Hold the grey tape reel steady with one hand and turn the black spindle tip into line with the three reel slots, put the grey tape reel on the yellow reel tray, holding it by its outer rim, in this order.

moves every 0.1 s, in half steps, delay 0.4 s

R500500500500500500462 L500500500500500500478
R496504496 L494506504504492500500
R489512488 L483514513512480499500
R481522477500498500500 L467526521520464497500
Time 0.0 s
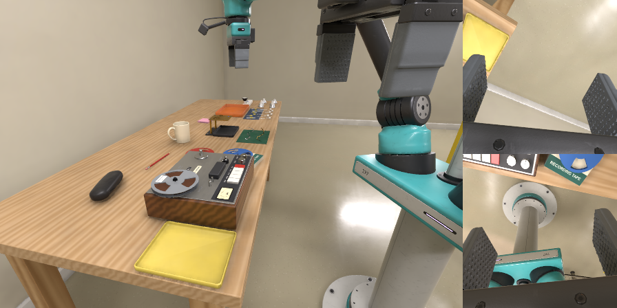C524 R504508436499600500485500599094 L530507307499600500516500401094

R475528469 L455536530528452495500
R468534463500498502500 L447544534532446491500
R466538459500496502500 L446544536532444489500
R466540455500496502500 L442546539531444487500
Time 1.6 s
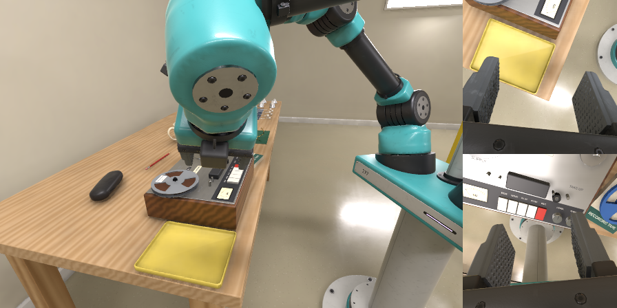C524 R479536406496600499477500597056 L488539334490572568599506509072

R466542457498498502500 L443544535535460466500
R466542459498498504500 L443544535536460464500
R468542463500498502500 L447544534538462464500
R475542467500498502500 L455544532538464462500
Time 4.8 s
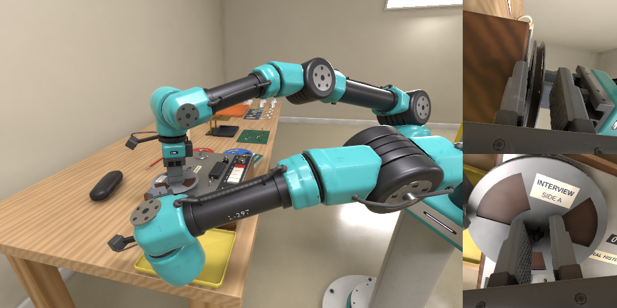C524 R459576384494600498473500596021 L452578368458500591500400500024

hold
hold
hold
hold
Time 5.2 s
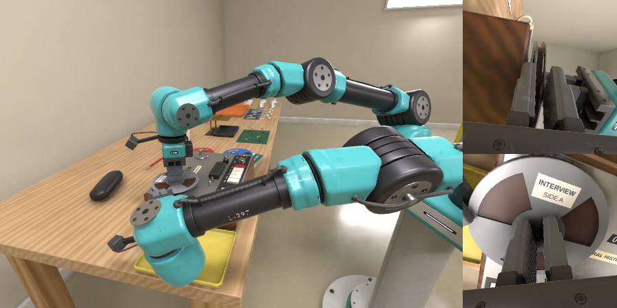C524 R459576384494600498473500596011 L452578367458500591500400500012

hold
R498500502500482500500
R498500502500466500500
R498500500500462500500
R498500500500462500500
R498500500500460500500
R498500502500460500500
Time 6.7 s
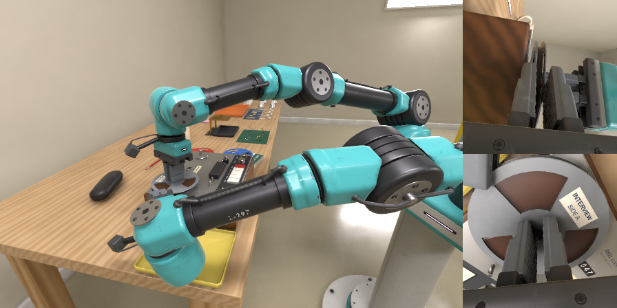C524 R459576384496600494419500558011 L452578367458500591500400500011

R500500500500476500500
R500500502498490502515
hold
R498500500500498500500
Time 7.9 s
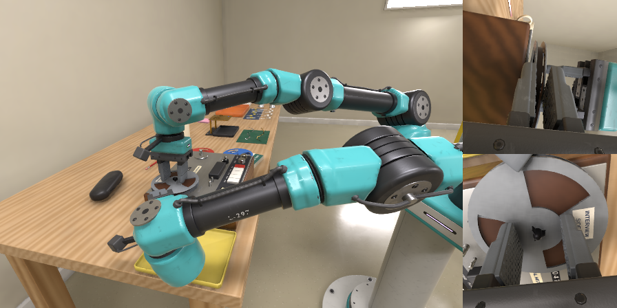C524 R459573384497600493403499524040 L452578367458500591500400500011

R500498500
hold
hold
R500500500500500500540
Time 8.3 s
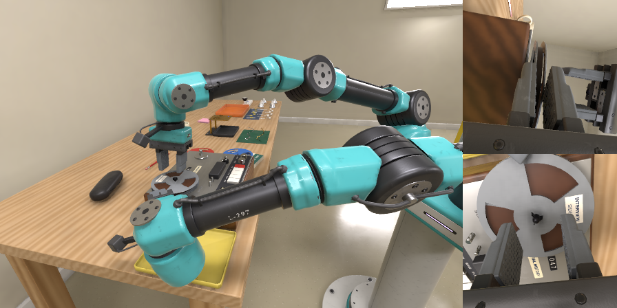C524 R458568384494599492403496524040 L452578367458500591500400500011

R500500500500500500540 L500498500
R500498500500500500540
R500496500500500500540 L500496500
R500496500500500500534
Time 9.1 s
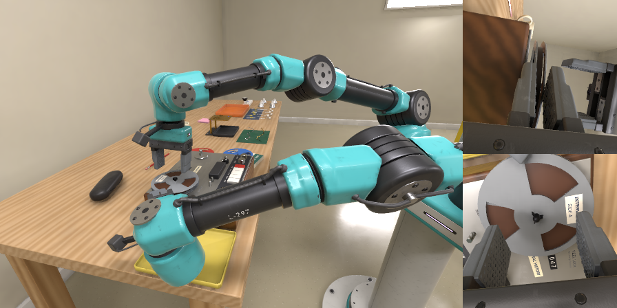C524 R458567384494599492403496524074 L452577367458500591500400501011

R500490500 L500490500
R500488500 L500488500
R500488500 L500486500502500500500
R500490500 L500488500
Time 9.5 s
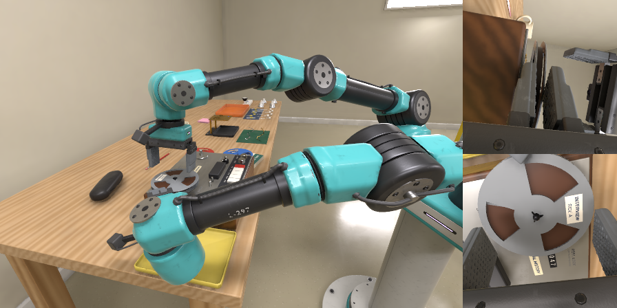C524 R458566384494599492403496524094 L452576367458500591500400501011

L500494500
hold
hold
hold
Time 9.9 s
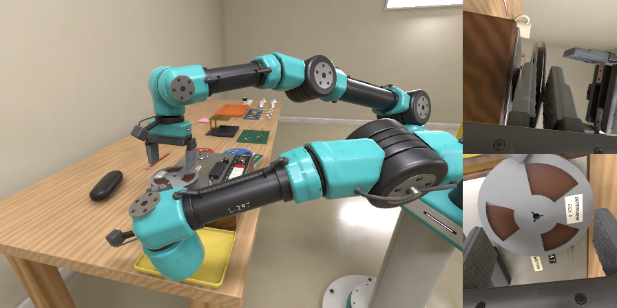C524 R458564384494599492403496524094 L452574367458500591500400500011

R500480504 L500480500
R504458510 L504464494500496498500
R515448521 L513468477496488498500
R523448533 L522484459494480498500
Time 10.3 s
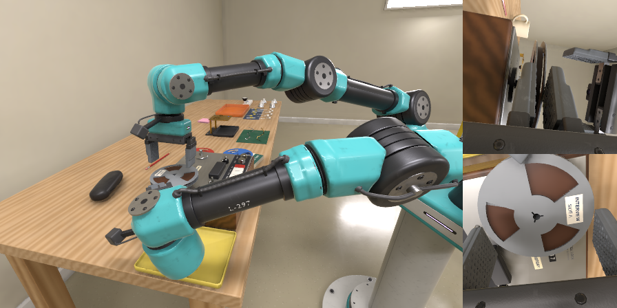C524 R458563384494599492403496524094 L452573367458500591500400500011

R534446543 L530490447492474498500
R546452550 L535496438492470496500
R557454558 L539498434490466496500
R559458559 L541498430490466496500
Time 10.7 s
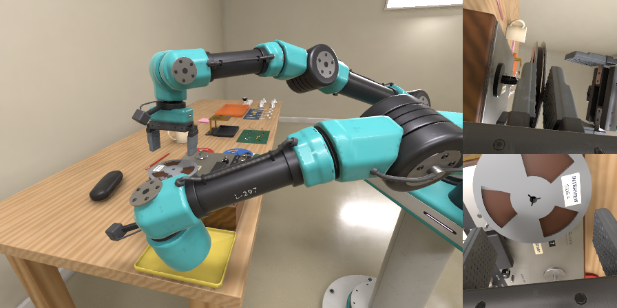C524 R461553388493599492403496524094 L454567363450502586499400502011

R555462556 L543496428490466496500
R542472542 L543500428490464496500
R527480527 L541504432490464496500
R513492511 L537512442490464496500
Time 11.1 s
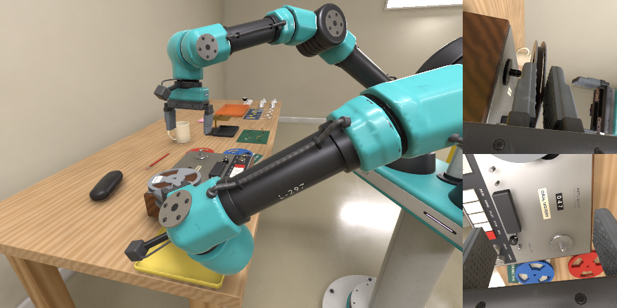C524 R473543400493599492403495524094 L462567348430509570496400509011

L534524458490466498500
R500500500 L529542475490466498500
L522554491490466498500
L520564501490466498500
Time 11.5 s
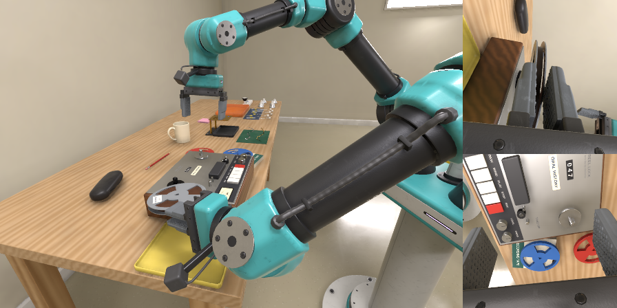C524 R479539407493599492403495524094 L471568334413516547490402515011

L516560503492472498500
L510544504496484500500
L504524502498494500500
hold
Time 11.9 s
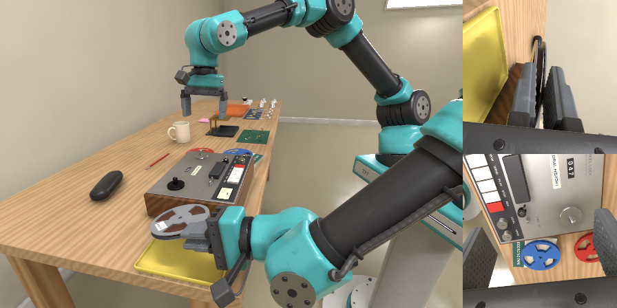C524 R479539407494599492403496524094 L477579331405521522483403520011

hold
hold
hold
L500506500
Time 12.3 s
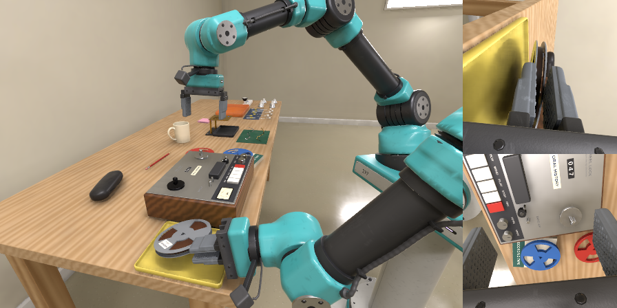C524 R479539407494599492403496524094 L478586331403522514481404521011

L500514502
L500518502500498502500
L500514500
L500508500500500500500
L498500502496502498514
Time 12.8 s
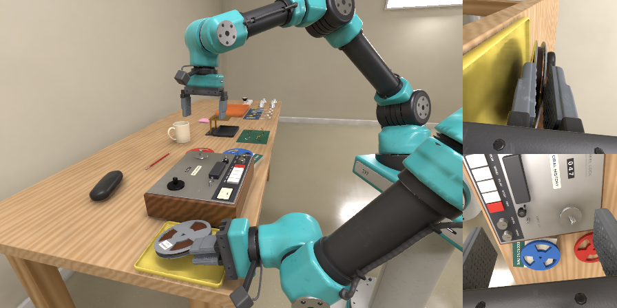C524 R479539407494599492403496524094 L478587331403522514481404521011

L498496504494500496500
L498496504494500496524
L498496504494500496500
L496494502494500496519
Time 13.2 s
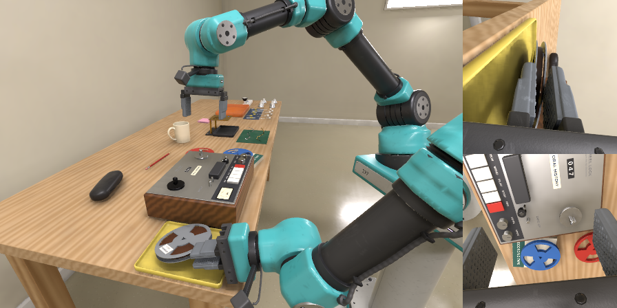C524 R479539407494599492403496524094 L478589332403522514481404522014

L496494504494500494500
L496494504492500494517
L496494506492500494500
L496496506492500494517
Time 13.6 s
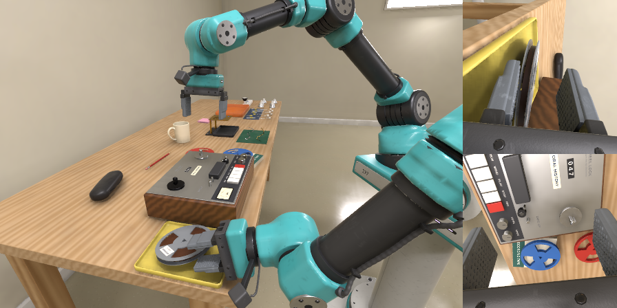C524 R479539407494599492403496524094 L477588332404526512478406527047

hold
hold
hold
hold
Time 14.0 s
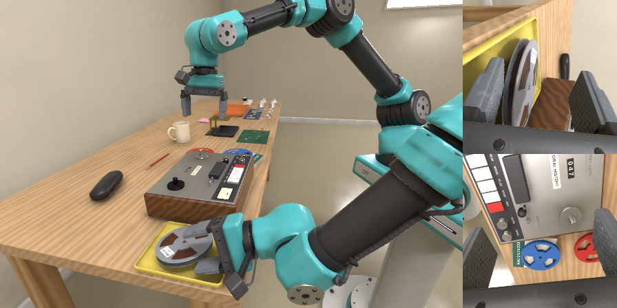C524 R479539407494599492403496524094 L476587334405531510474409532073

L504500496
L508500492
L510500490
L510496490
L508484490
L510468490500500500517
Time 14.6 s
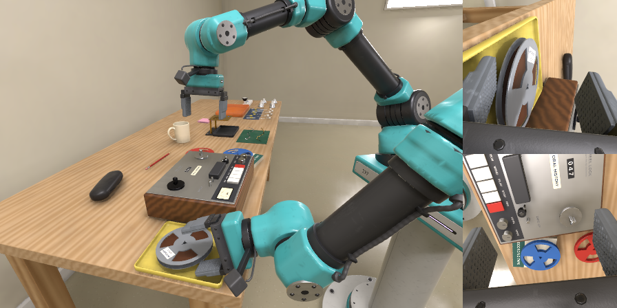C524 R479539407494599492403496524094 L477587333405531510474409533077

L522454489
L533448487
L543440482
L549436482
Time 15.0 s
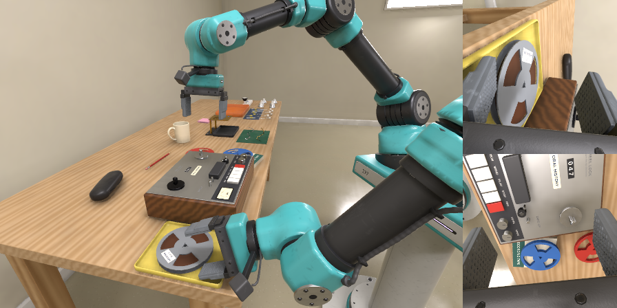C524 R479539407494599492403496524094 L479585331405531510474409533077

L541448486
L528466491
L514482495
L504494498
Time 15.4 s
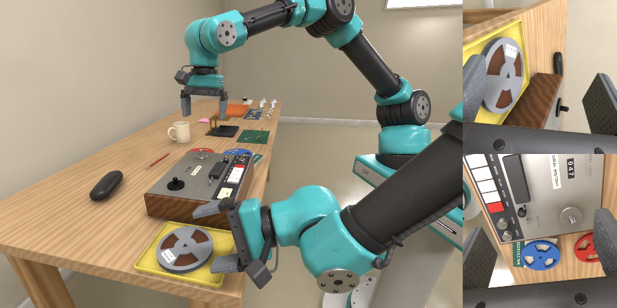C524 R479539407494599492403496524094 L487572328405531510474409533094

hold
hold
hold
hold
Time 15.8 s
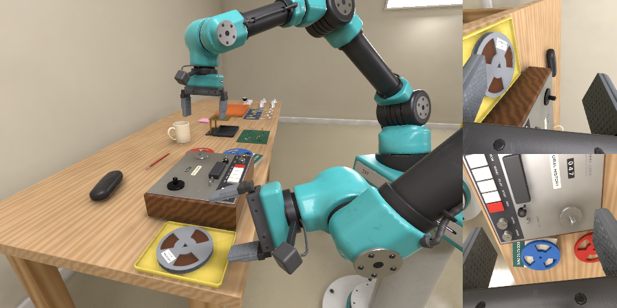C524 R479539407494599492403496524094 L492566326406531510474409533094

hold
hold
hold
hold
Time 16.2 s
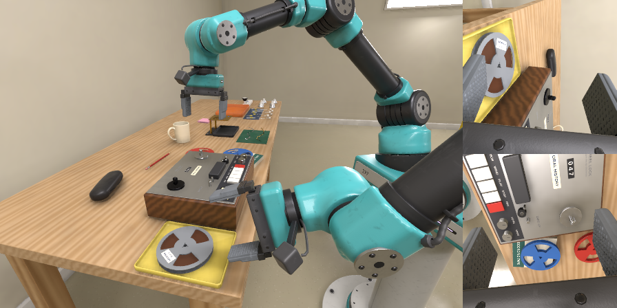C524 R479539407494599492403496524094 L492566326405531510474409533094

hold
hold
hold
hold
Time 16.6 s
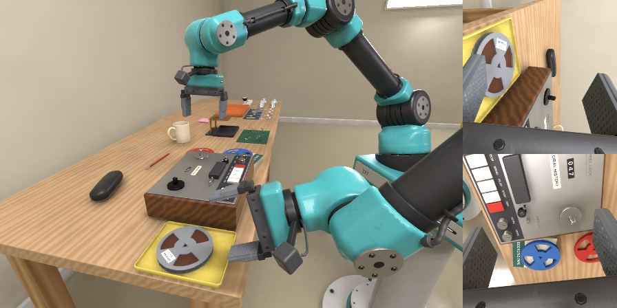C524 R479539407494599492403496524094 L492566326405531510474409533094

done
